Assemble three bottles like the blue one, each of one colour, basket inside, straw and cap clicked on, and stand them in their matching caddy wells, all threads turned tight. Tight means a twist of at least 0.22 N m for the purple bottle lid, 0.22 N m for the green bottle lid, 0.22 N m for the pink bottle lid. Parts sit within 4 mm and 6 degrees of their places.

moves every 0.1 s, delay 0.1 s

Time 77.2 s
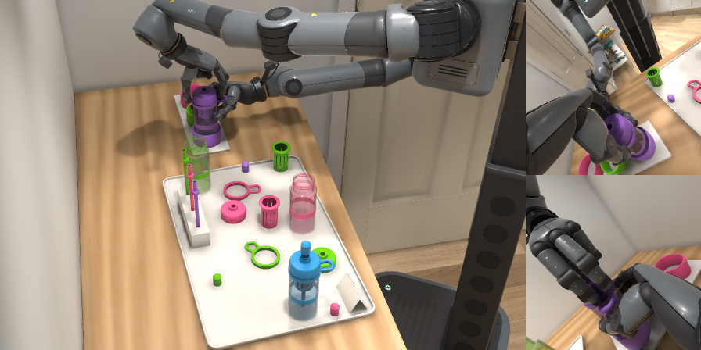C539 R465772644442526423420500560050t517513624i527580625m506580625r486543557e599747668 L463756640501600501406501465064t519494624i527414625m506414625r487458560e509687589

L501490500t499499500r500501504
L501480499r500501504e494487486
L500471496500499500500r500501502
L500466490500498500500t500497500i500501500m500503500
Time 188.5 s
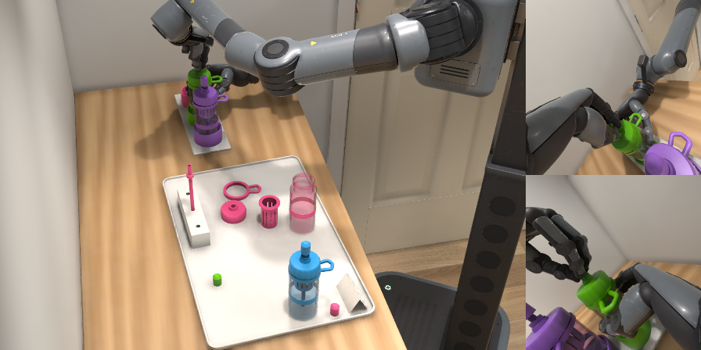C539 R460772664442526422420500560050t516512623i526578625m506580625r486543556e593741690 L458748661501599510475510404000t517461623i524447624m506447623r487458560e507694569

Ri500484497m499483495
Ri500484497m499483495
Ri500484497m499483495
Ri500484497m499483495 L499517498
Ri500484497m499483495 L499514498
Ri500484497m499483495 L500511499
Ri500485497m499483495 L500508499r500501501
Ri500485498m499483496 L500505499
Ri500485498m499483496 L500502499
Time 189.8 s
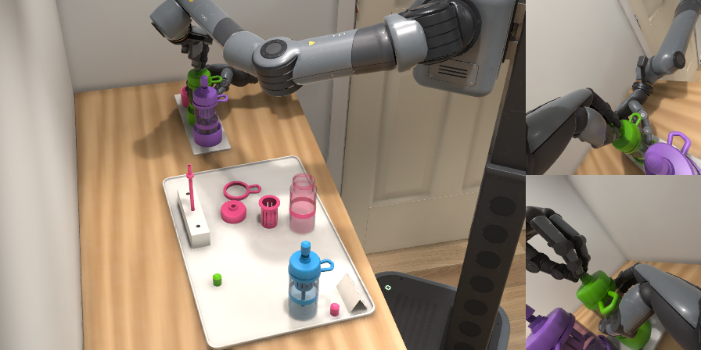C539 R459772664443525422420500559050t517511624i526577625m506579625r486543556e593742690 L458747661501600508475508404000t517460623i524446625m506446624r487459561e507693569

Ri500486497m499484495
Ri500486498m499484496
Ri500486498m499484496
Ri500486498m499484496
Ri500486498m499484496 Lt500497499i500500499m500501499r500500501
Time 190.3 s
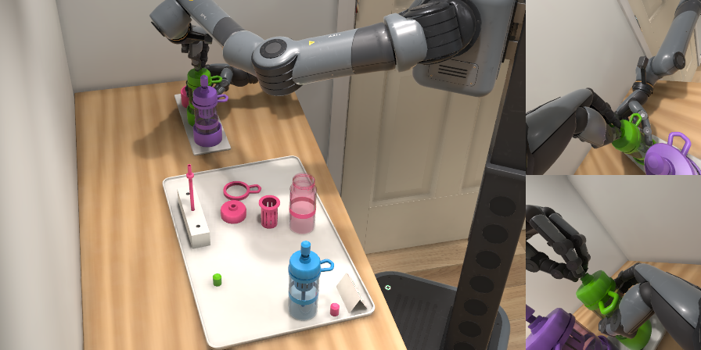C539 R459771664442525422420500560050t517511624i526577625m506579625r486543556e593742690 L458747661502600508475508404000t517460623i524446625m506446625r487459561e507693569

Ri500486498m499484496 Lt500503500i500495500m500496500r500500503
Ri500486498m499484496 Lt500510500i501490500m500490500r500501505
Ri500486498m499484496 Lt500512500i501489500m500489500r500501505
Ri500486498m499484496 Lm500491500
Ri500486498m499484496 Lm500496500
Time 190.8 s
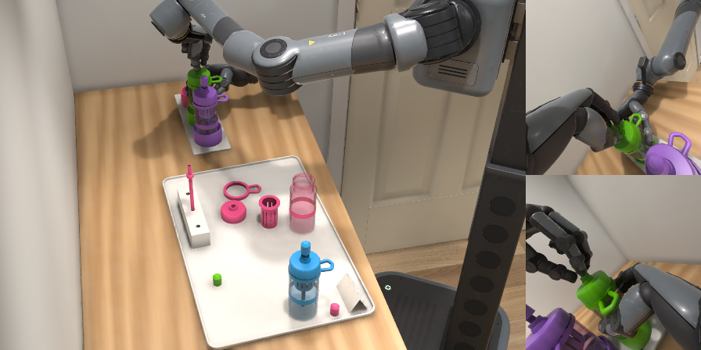C539 R459772664442525422420500560050t517511624i526577625m506579625r486543556e593742690 L458747661502600508475508404013t517467623i525438624m506438625r487460565e507693569

Ri500486498m499484496
Ri500486497m499484495
Ri500486497m499484495 L500494499
Ri500486498m499484496 L500483496
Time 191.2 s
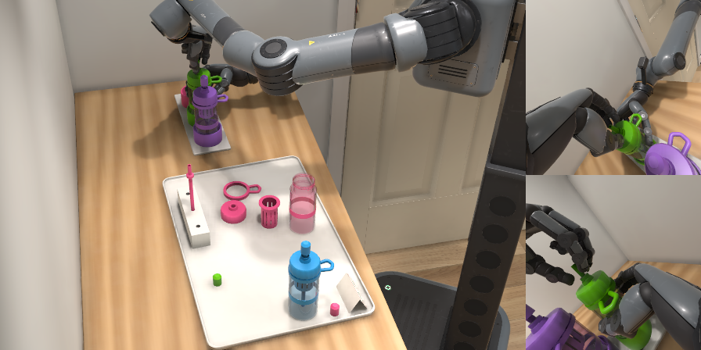C539 R459772664442525422420500559050t517511624i526577625m506579625r486543556e593742690 L458747661502600508475508404022t517472623i525434624m506434625r487460566e507693569

Ri500486498m499484496 L502474487t500503500i500497500m500497500
Ri500486498m499484496 L504469472e498485469
Ri500486498m499484496 L506473457499501500500e502486458
Ri500486498m499484496 L506482447e507489452
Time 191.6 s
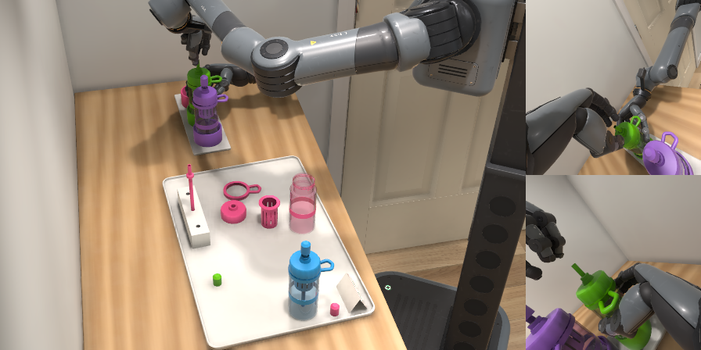C539 R459771664442525422420500560050t517511624i526577625m506579625r486543556e593742690 L459735652501600508474508404027t517475623i526431624m506431625r487460566e507689561

Ri500486498m499484496 L507492442499501499500
Ri500486498m499484496 L508499440498501499500
Ri500486498m499484496 L508504441498502500500
Ri500486498m499484496 L508507441
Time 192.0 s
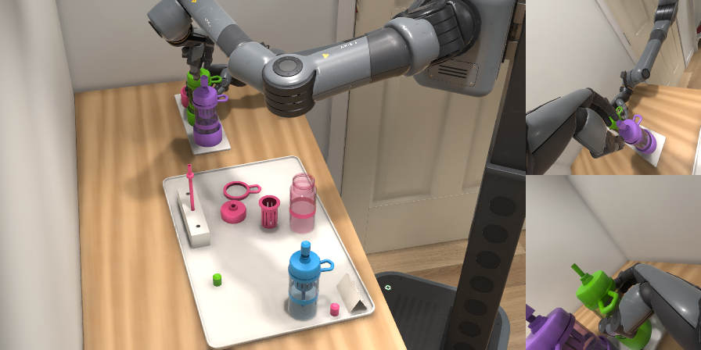C539 R459772664442525422420500559050t517511624i526577625m506579625r486543556e593742690 L463733628501600506473506404028t517475623i526431624m506431625r487460566e511685540

Ri500486497m499484495 L507509441499501499500e522490462
Ri500486497m499484495 L507512441499502499500
Ri500486498m499484496 L507514442499502500500
Ri500486497m499484496 L508515442498501500500
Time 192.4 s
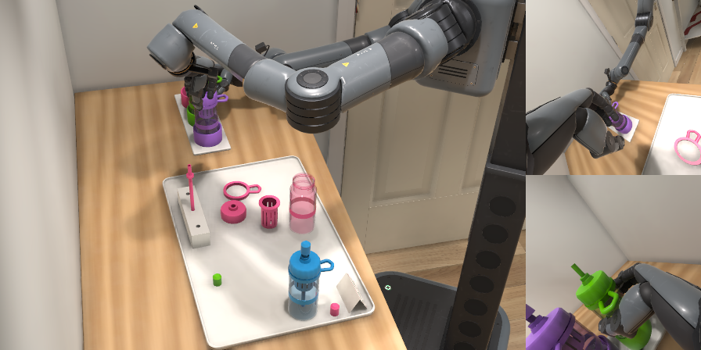C539 R459772664442525422420500559050t517511624i526577625m506579625r486543556e593742690 L466737602501600505471505405028t517475623i526431624m506431625r487460566e521682523

Ri500486497m499484496 L508516443498501500500
Ri500486498m499484496 L507517444
Ri500486498m499484496 L507518444499501500500e518487483
Ri500486498m499484496 L507519444499502500500
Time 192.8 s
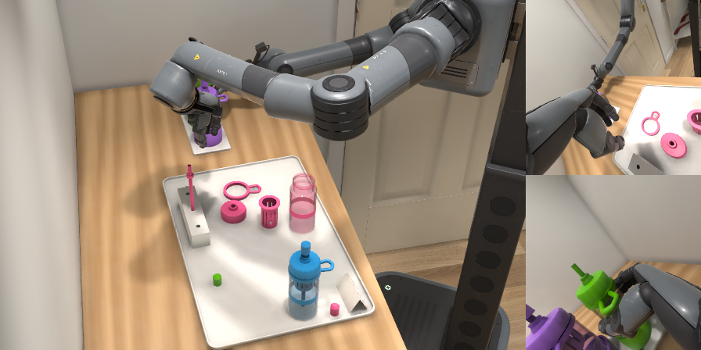C539 R459772664442525422420500559050t517511624i526577625m506579625r486543556e593742690 L469744578500600504469504405028t517475623i526431624m506431625r487460566e531678512

Ri500486498m499484496 L507521445
Ri500486498m499484496 L507522445498501499500
Ri500486498m499484496 L507523446498501500500
Ri500486498m499484496 L506525447
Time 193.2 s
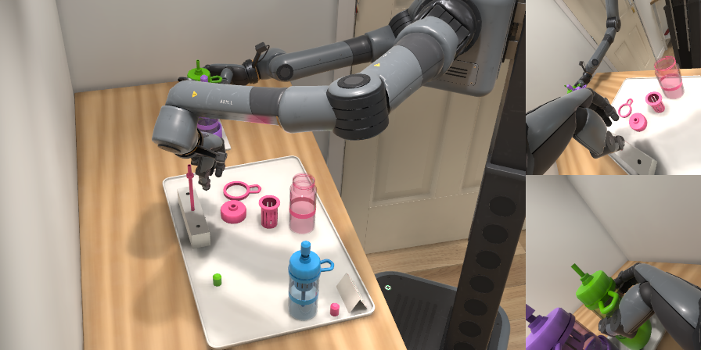C539 R459772664442525422420500560050t517511624i526577625m506579625r486543556e593742690 L472753554500600502468502405028t517475623i526431624m506431625r487460566e538674507

Ri500486498m499484496 L507527448499501500500
Ri500486498m499484496 L507528449498502500500
Ri500486498m499484496 L506531452
Ri500486498m499484496 L505533457e496517503
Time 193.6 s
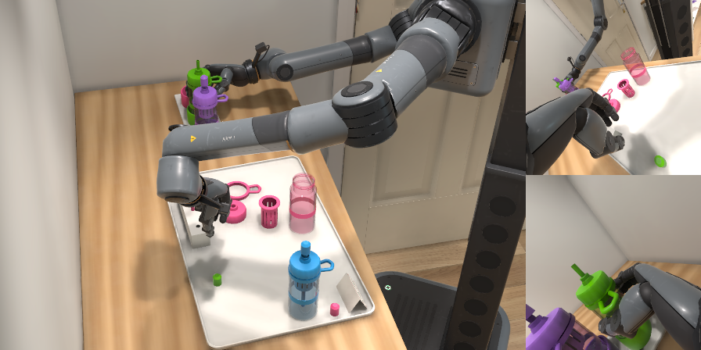C539 R459772664442525422420500560050t517511624i526577625m506579625r486543556e593742690 L475764531499600501466501406028t517475623i526431624m506431625r487460566e541676505

Ri500486498m499484496 L504531467
Ri500486497m499484496 L503526480499501500500
Ri500486497m499484496 L502518491
Ri500486497m499484496
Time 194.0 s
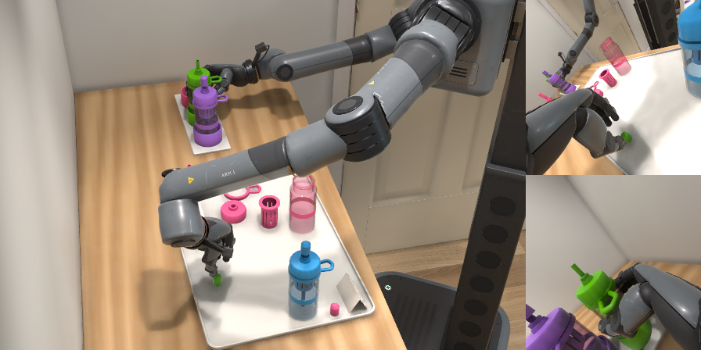C539 R459772664442525422420500560050t517511624i526577625m506579625r486543556e593741690 L476777519500600501465500406028t517475623i526431624m506431625r487460566e539684507

Ri501486498m499484496
Ri501486498m499484496 L500499500
Ri501486498m499484496
Ri501486498m499484496 L500504500
Ri501486498m499484496 L499513500
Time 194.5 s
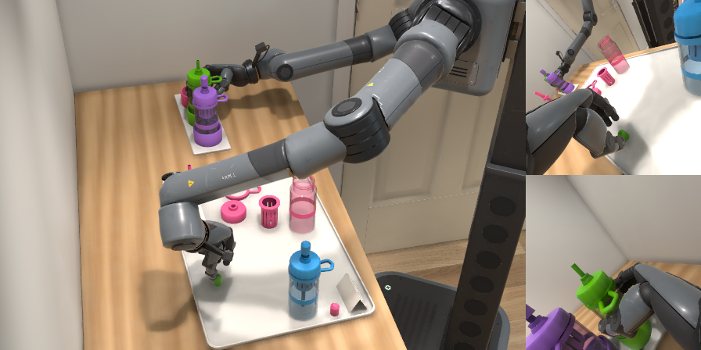C539 R459772664442525422420500560050t517511624i526577625m506579625r486543556e593741690 L476778518500600500465500406028t517475623i526431624m506431625r487460566e538686508

Ri501486498m499484496 L498519501
Ri501486498m499484496 L499520501
Ri501486498m499484496 L500514500499500501500
Ri501486498m499484496 L500506500
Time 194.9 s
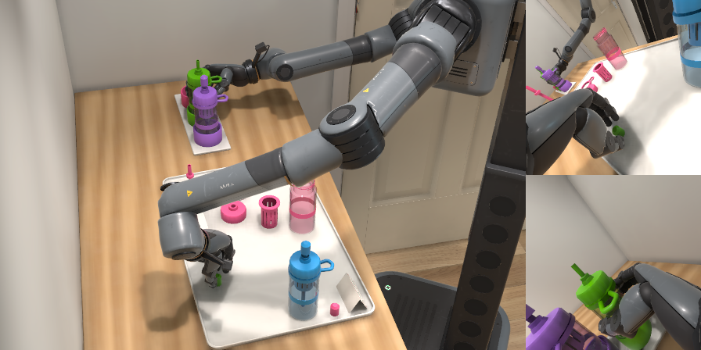C539 R459772664442525422420500560050t517511624i526577625m506579625r486543556e593741690 L476785518500600500465500406028t517475623i526431624m506431625r487460566e537691510

Ri501486498m499484496 L500501500
Ri501486498m499484496
Ri501486498m499484496 Lt500497500i500501500m500503500
Rt502530495i501486498m499484496 Lt500495500i500504500m500505500
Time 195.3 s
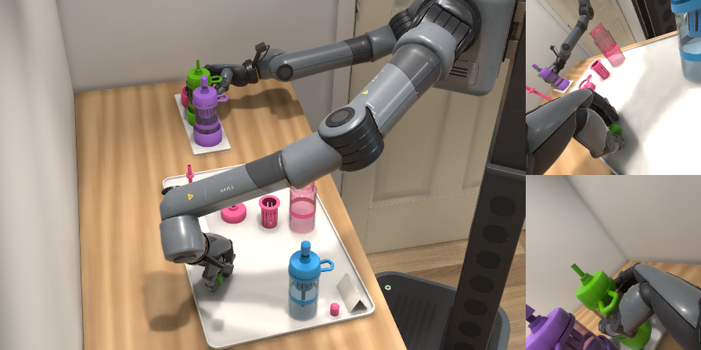C539 R459772664442525422420500560050t517511624i526577625m506579625r486543556e593741690 L476786518499600499465499406028t517475623i526431624m506431625r487460566e537692510

Ri501486498m499484496 Lm500505500
Ri501486498m499484496 Lt500496500i500504500m500505500
Ri501486498m499484496 Lt500497500i500504500m500505500
Ri501486497m499484496 Lt500497500i500504500m500505500
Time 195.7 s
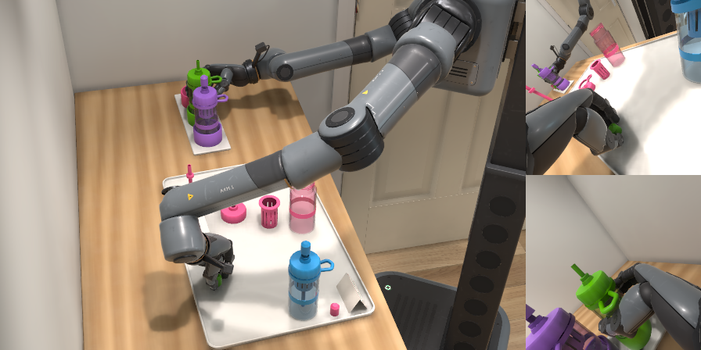C539 R459772664442525422420500560050t517511624i526577625m506579625r486543556e593741690 L476786518499600499465499406018t517470623i525435624m506437625r487460566e537692510

Ri501486497m499484496 Lt500497500i500504500m500505500
Ri501486497m499484496 Lt500497500i500504500m500505500
Ri501486498m499484496 Lt500501500i500504500m500501500
Ri501486498m499484496 Li500504500m500500499
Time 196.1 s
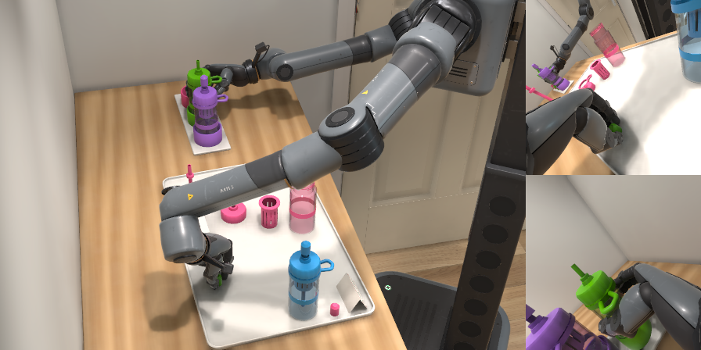C539 R459772664442525422420500560050t517511624i526577624m506579625r486543556e593741690 L476786518499600499465499406011t517468624i525440624m506441625r487460566e537692510

Ri501486498m499484496 Li500505500
Ri501486498m499484496 Lt500496499i500500499m500503499
Ri501486498m499484496 Lt501490498i500501499m500505499r500499498
Ri501486498m499484496 Lr500500497
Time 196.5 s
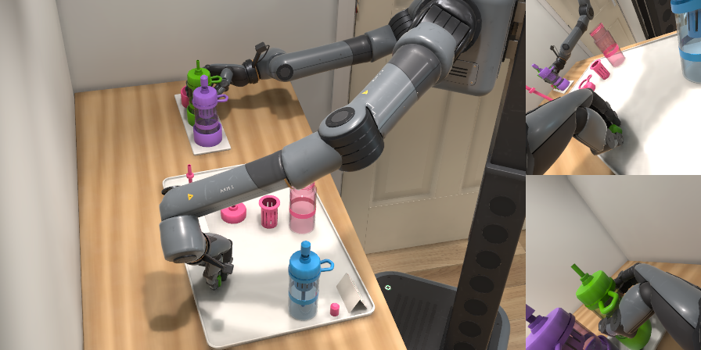C539 R459772664442525422420500560050t517511624i526577625m506579625r486543556e593741690 L476786518499600499465499406011t517469623i524442624m506442624r487460566e537692510

Ri501486497m499484496 Lt501491498i500503499
Ri501486497m499484496 Lt501492498i500504499m500505498r500500497
Ri501486498m499484496 Lr500500497
Ri501486498m499484496
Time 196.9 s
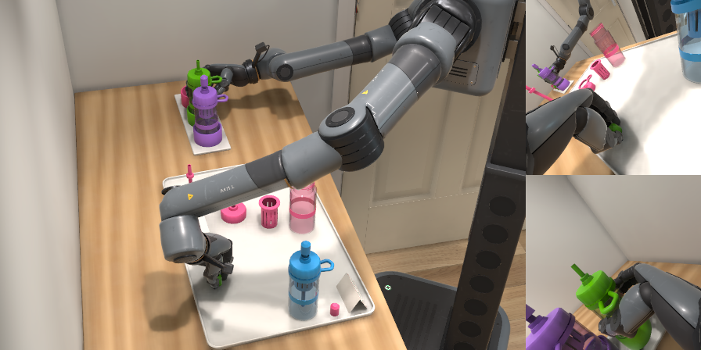C539 R459772664442525422420500560050t517511624i526577624m506579625r486543556e593741690 L476786518499600499465499406009t517467623i525441624m506442625r487460563e537692510

Ri501486498m499484496 Lr500500497
Ri501486498m499484496 L500498500
Ri501486498m499484496 L500490501
Ri501486498m499484496 L499479503t500492498r500499498
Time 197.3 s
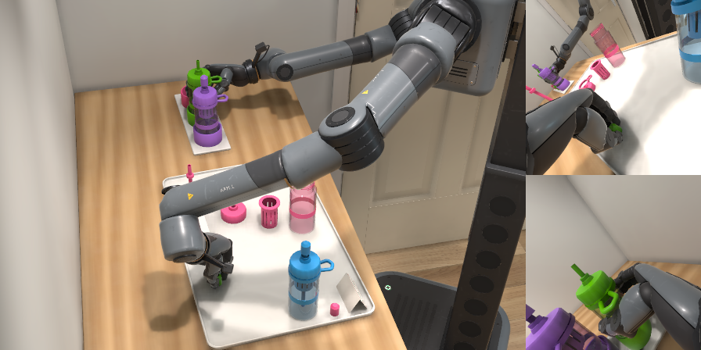C539 R459772664442525422420500560050t517511624i526577625m506579625r486543556e593741690 L476786518499600499465499406009t517467623i525441624m506442625r487460560e537692510

Ri501486497m499484496 L499466510
Ri501486497m499484496 L498458520
Ri501486497m499484496 L496456532501501499500t500491498m500506498r500499498e503470495
Ri501486498m499484496 L494458542501502499500t501492498
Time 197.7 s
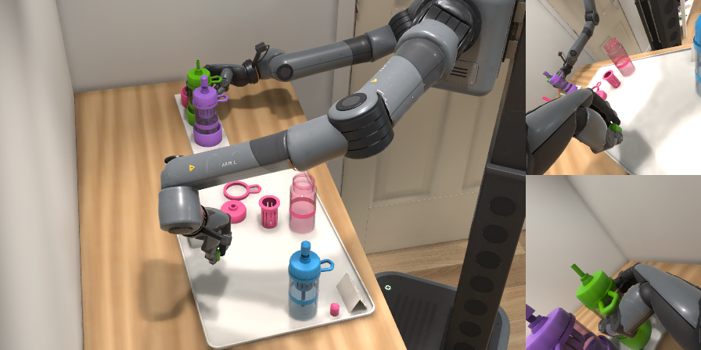C539 R459772664442525422420500559050t517511624i526577624m506579625r486543556e593741690 L475771525499600499465499407009t517467623i525441624m506443625r487459558e540682506

Ri501486498m499484496 L493462548500503500500t501491497r500499499
Ri501486498m499484496 L493467551t501492498m500503498
Ri501486498m499484496 L494471553501502500500r500499500
Ri501486498m499484496 L493473555501503499500
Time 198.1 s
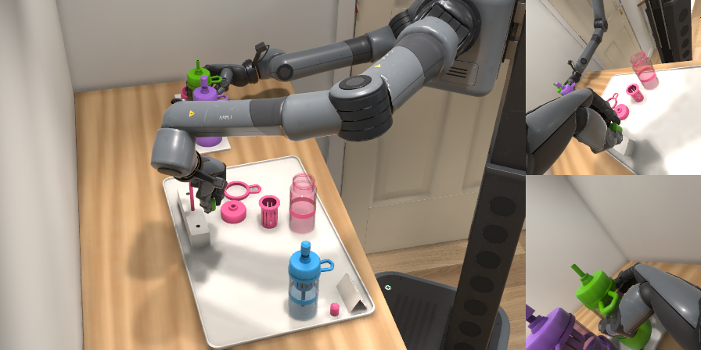C539 R459772664442525422420500559050t517511624i526577625m506579625r486543556e593742690 L472755545499600499461499408008t517467623i525441625m506444624r486458557e539674506

Ri501486498m499484496 L493476556
Ri501486498m499484496 L492478557500502500500
Ri501486498m499484496 L492479558501503500500e480508516
Ri501486498m499484496 L493481558501503500500
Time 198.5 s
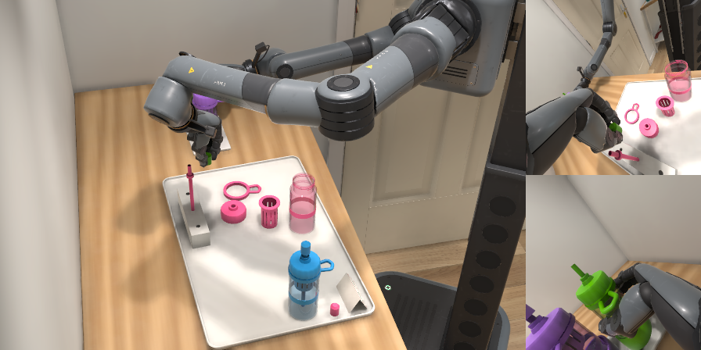C539 R459772664442525422420500560050t517511624i526577625m506579625r486543556e593742690 L469745570500600499458499409009t517467624i525441625m506444624r486457556e533677511

Ri501486497m499484496 L493483559500502500500
Ri501486497m499484496 L493485559500502500500
Ri501486497m499484496 L492485559501502501500
Ri501486498m499484496 L492487559501503501500e475507535
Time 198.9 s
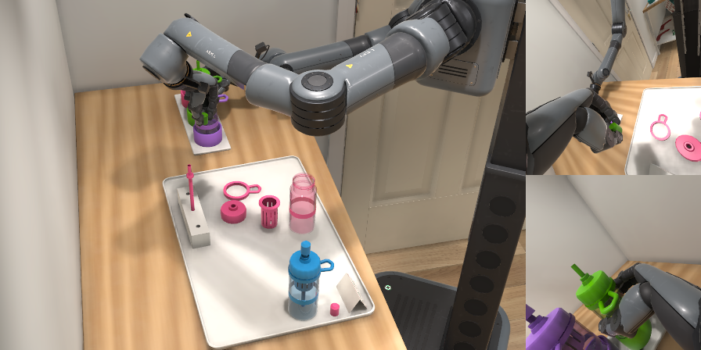C539 R459772664442526422420500560050t517511624i526577624m506579625r486543556e593741690 L466737595500600500455500411009t517467624i525441625m506444624r486457556e523681521

Ri501486498m499484496 L493488560501503500500
Ri501486498m499484496 L493490560500503500500t501490497i500506498m500504498
Ri501486498m499484496 L493492560t501489497m500505498
Ri501486498m499484496 L492493561501502501500t501488496i499507498
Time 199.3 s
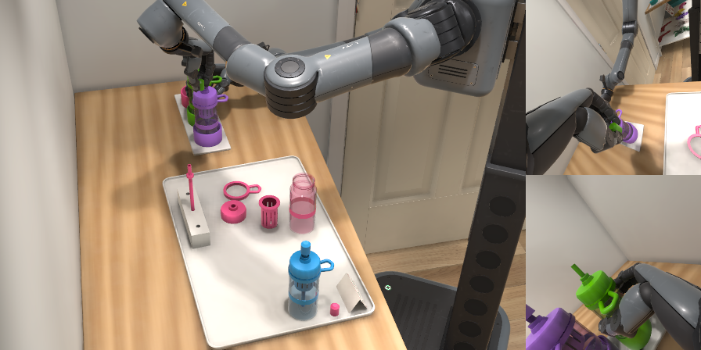C539 R459772664442526422420500560050t517511624i526577625m506579625r486543556e593742690 L463733621500600500451500413008t517467623i525441625m506444624r486457556e512685538

Ri501486498m499484496 L492496561501503501500e486498555
Ri501486498m499484496 L493500560500503500500
Ri501486498m499484496 L493505558500502500500
Ri501486497m499484496 L493510552501502501500
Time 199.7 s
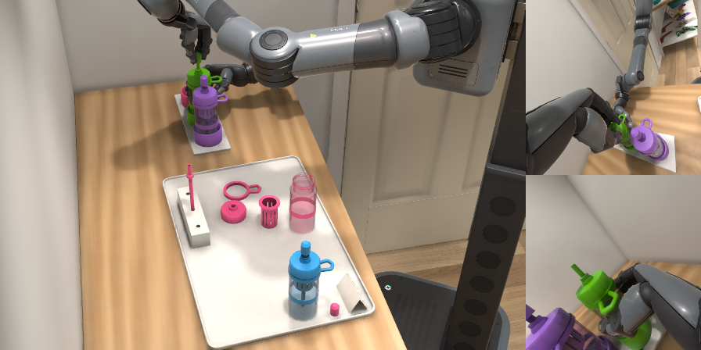C539 R459772664442525422420500560050t517511624i526577625m506579625r486543556e593741690 L459732647501600500447500415008t517466623i525441625m506444624r486457556e506685563

Ri501486497m499484496 L495515536
Ri501486497m499484496 L497517519
Rt502530494i501486498m499485496 L498512506
Ri501486498m499484496 Lt501493498i500505498m500503498
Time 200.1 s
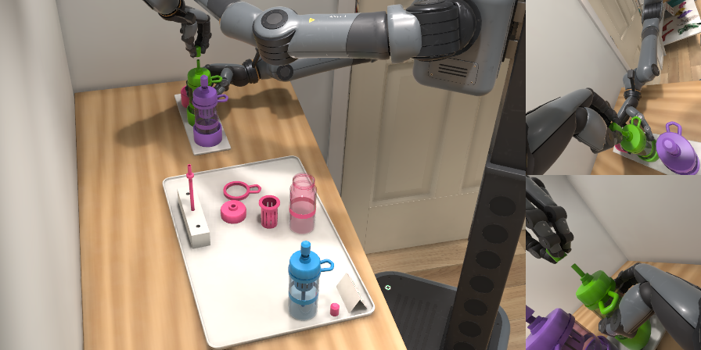C539 R459772664442525422420500560050t517511624i526577624m506579625r486543556e593741690 L458738661500600500446500416008t517466623i525441625m506444624r486457556e507685584

Ri501486498m499484496
Ri501486498m499484496
Ri501486498m499484496 L500500501m500503499
Ri501486498m499484496 L500502501501501498500
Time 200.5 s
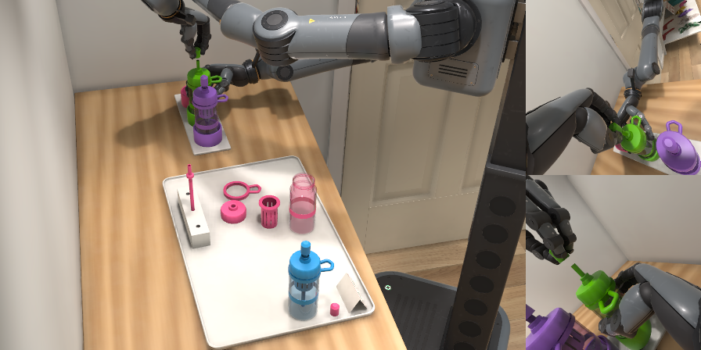C539 R459772664442525422420500560050t517512624i526578625m506579625r486543556e593741690 L458738661500600501446500416008t517467623i525441624m506444624r486457556e507686584

Ri501486498m499484496 L500504501501501497500
Ri501486498m499484496 L500505501501500497500
Ri501486498m499484496 L500505501
Ri501486498m499484496 L500505501
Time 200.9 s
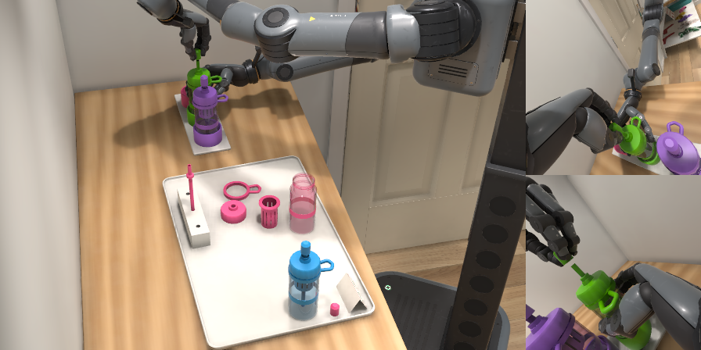C539 R459772664442525422420500560050t517512624i526578625m506579625r486543556e593741690 L458740661503600502446504416008t517467623i525441624m506444624r486457556e508686587

Ri501486498m499484496 L500505500
Ri501486498m499484496 L500506499
Ri501485498m499484496 L500506500
Ri501485498m499484496 L500505500
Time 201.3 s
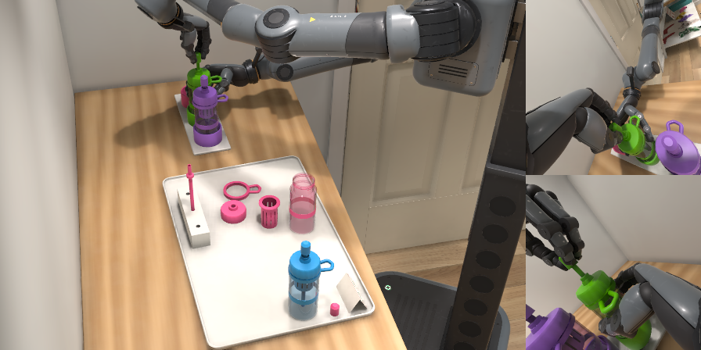C539 R459772664442525422420500560050t517512624i526578625m506579625r486543556e593741690 L458742661503600502446504416008t517467623i525441624m506444624r486457556e509687588

Ri501486498m498484496 L500505500
Ri501486497m498484496 L500505500
Ri501486497m498484496 L500505500
Ri501486498m498484496
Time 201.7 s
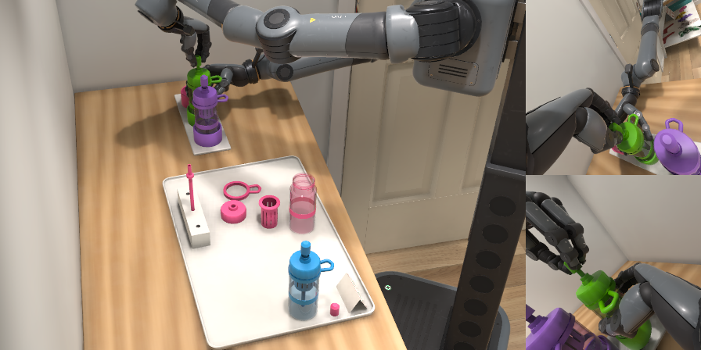C539 R459772664442525422420500560050t517512624i526577625m506579625r486543556e593741690 L458744662503600502446504416008t517467623i525441624m506444624r486457556e509687589

Ri501486498m498484496
Ri501486498m498484496
Ri501486498m498484496
Ri501486498m498484496 L500500500t501491497i500506498m500504498
Ri501486498m498484496 L501502500t502488497i499507498m500505498
Ri501486498m498484496 L501504500
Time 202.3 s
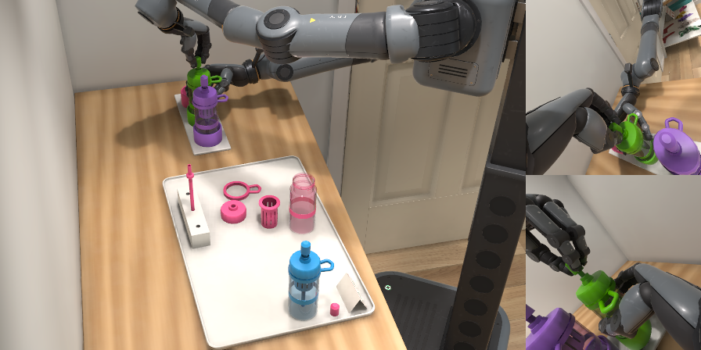C539 R459772664442525422420500560050t517512624i526578625m506579625r486543556e593741690 L458745661503600502446504416008t517467623i525441624m506444624r486457556e509688589

Ri501486498m498484496 L500505500
Ri501485498m498484496 L500507500t502486496i499508497m500506498
Ri501485498m498484496 L500509500t502484494i499509496m500507497
Ri501485497m498484495 L500510500t502482494i499510496
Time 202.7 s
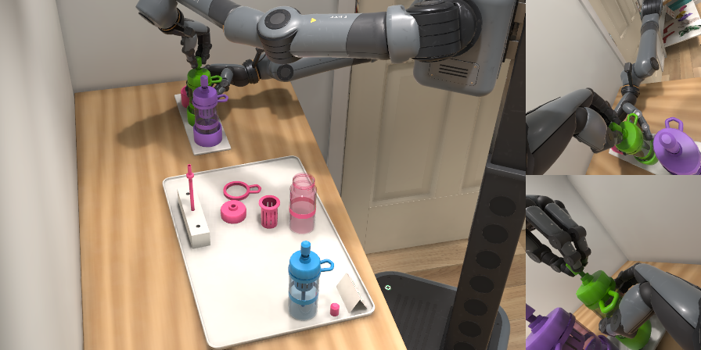C539 R460772664442525422420500560050t516512623i526578625m506579625r486543556e593741690 L458745662503600502446504416007t517467623i525441624m506445624r486457556e509688590

Rt503529495i501485497m498483495 L500509500
Ri501485497m498483495
Ri501485498m498483496
Ri501485498m498483496
Ri501485498m498483496 Lt501485495i499508498m500505498
Ri501485497m498483495 L500506499t501488497i500506499m500503499
Ri501485497m498483495 L500504499t501491498i500505499
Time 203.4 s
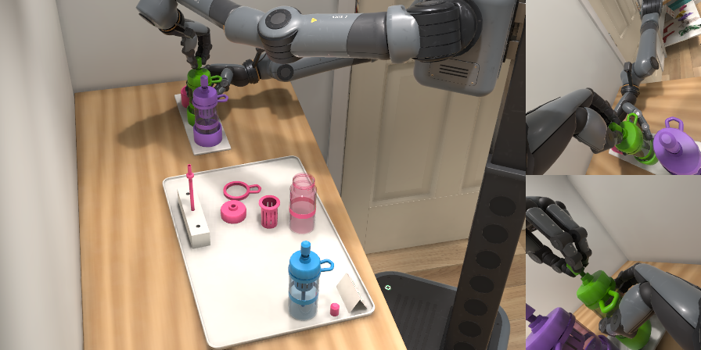C539 R460772664442526422420500560050t517512624i526578625m506579625r486543556e593741690 L458746662503600503446504416007t517467623i525441624m506445623r486457556e510688590

Ri501485497m498483495 L500502500t500493498i500504498m500502499
Ri501485498m498484496 L500500500t500494499i500503499m500501500
Ri501486498m498484496 L500498500t500495499
Ri501486498m498484496 L500496499m500501500r500501501
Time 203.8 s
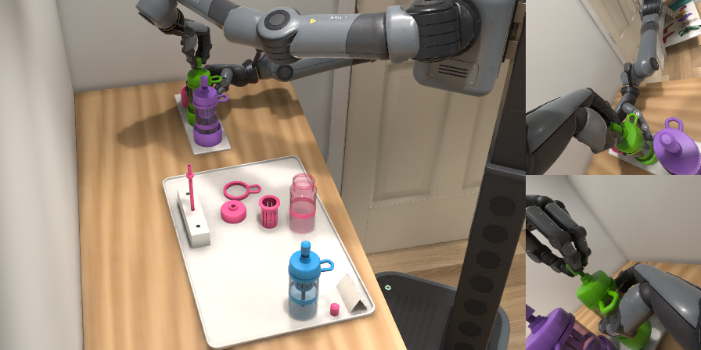C539 R459772664443525422420500559050t517512624i526577625m506579625r486543556e593741690 L458745662503600502446504416009t517467623i525441624m506444624r486457556e509688589

Ri501486498m498484496 Lt500497499i500502499m500501500r500501502
Ri501486498m498484496 Lm500501500r500501503
Ri501486498m498484496 Li500503499r500501503
Ri501486498m498484496 L500498501m500501499
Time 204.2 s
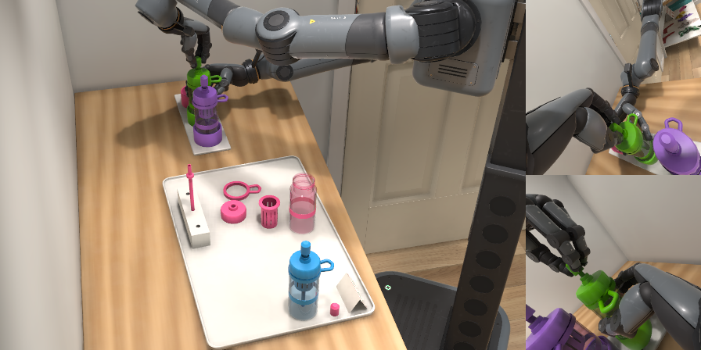C539 R459771664442525422420500560050t517511624i526578625m506579625r486543556e593741690 L458745661503600502446504416010t517468624i525440624m506443625r487458558e509688589

Ri501486498m498484496
Ri501486498m498484496
Rt501522497i500489498m499488497 Lt500497499i500502499
Rt500508500i500496500m499496500 Lt500499500i500501500m500501500
Rt500499500i500501500m500501500 Lt500501500i500499500m500499500
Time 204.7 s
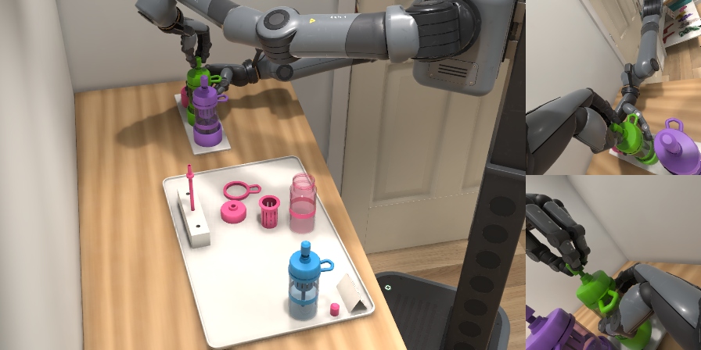C539 R459771664442525422420500560050t517511624i526578625m506579625r486543556e593741690 L458745662503600502446504416010t517468624i525440624m506443624r487459560e509688589

Rt500499500 Lt500502500i500499500
Rt500499500i500502500m500502500 Lt500502500i500498500m500498500
Rt500499500i500502500m500502500 Lt500502500i500497500m500497500
Rt500496500i501507500m500506500r500499502 Lt500505500i501494500m500492500r500500501
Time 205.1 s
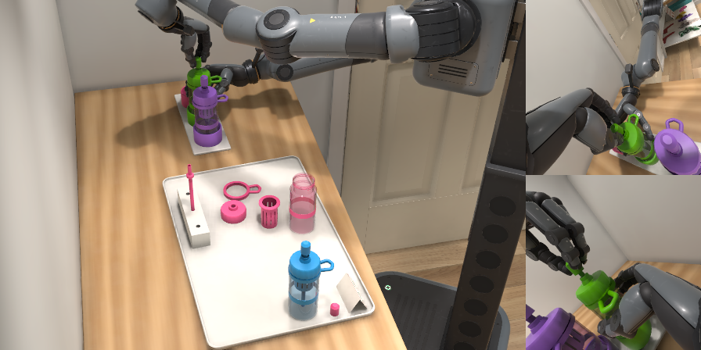C539 R459772664442525422420500560055t517509624i527579625m506581625r486543556e593741690 L458744662503600502446504416013t517470624i525439625m506442625r487459560e509688589

Rt500495500i501508500m500507500r500499505 Lm500491500r500501503
Rt500496500m500505500r500499505 Lt500503500i500496500r500501505
Rt500499500i500502500r500499505
Rt500501500r500499505 Li500499500r500500503
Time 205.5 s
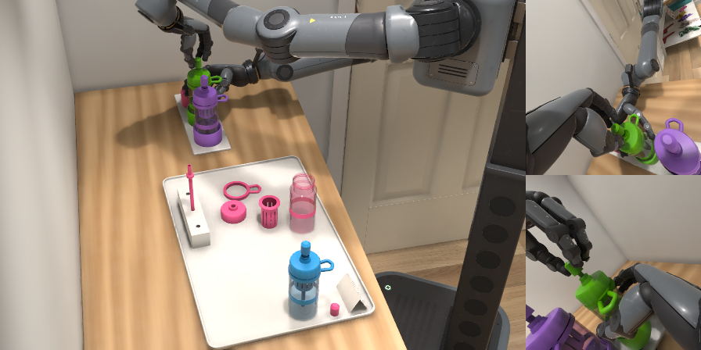C539 R459772664442525422420500560066t517504624i527587625m506587625r487542560e593741690 L458744662503600502446504416025t517475624i525433625m506433625r487460563e509688589

Rt500502500r500499505 Lr500500502
R501499501t500497500i500504500m500504500r500499504 L500498499
R505499506t500495500i501506500m500506500 L501489498
R510498513 L503478495t500502500i500498500m500498500e494492481
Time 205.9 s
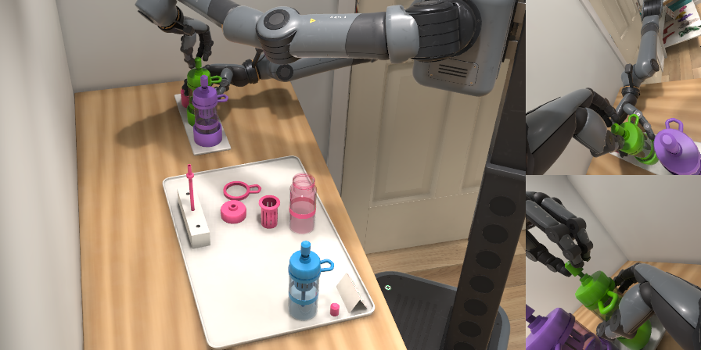C539 R459771664442525422420500560066t517505624i527588625m506588625r487541566e593741690 L458744661503600502446504416026t516475624i525432625m506432625r487460566e509688589

R512497516t500498500 L510473485500501500500t500508500i501492500m500492500
R512496518500501500500 L518474472500502500500t500513500i501487500m500487500
R512497520500502500500 L526482458500503500500t500516500i501484500m500484500
R511498522500504501500 L531490449500503500500
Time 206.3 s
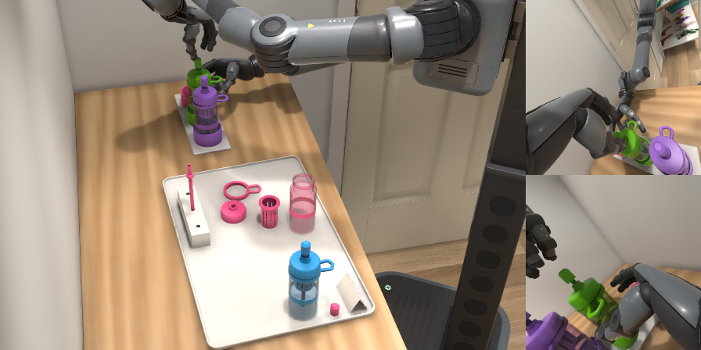C539 R464770671442525423420500560076t517501624i528593625m506593625r487540567e598742695 L462734655503600502445503417039t516481624i526425625m506425625r487460566e506686574

R510497527500508501500 L533498446500504500500e510500433
R509497533500511500500 L533502447500504500500e514497440
R508498536500513500500 L533505448500504499500e520497443
R507498535500514500500 L533507448500504499500e524493446
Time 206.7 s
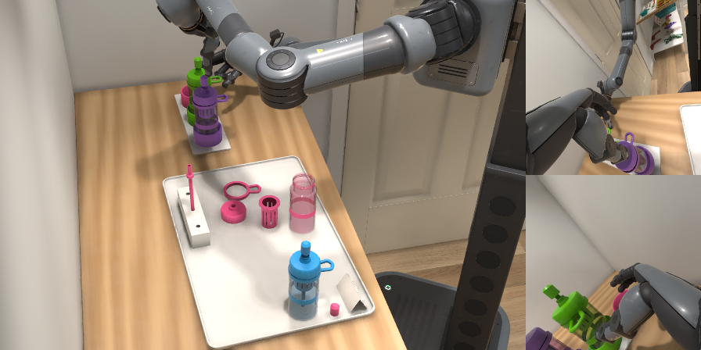C539 R468769683434525429427500568076t517501624i528593625m506593625r487540567e605744693 L475732633501600502440502420062t516492624i527414625m506414625r487460566e510686545

R506499529500512500500 L533509447499504500500
R504500521500509500500 L532510448499503500500
R502500511 L532511448499503500500
L532512449500504500500
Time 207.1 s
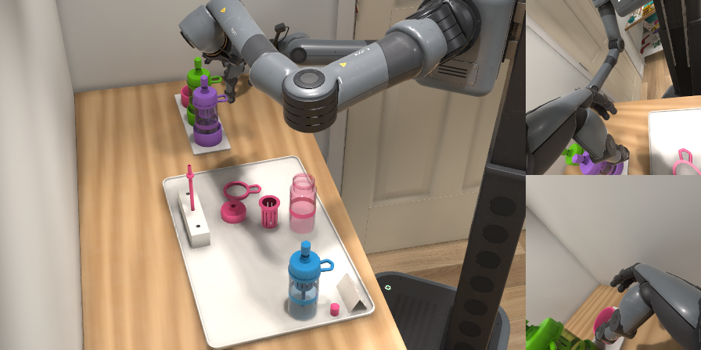C539 R470769696423526442440500580076t517501624i528593625m506593625r487540567e607748683 L490736611501600501436501423062t516493624i527414625m506414625r487460566e522682523

L532513449500504500500
L531514448499504499500
L531515448499504500500
L531515449500504500500
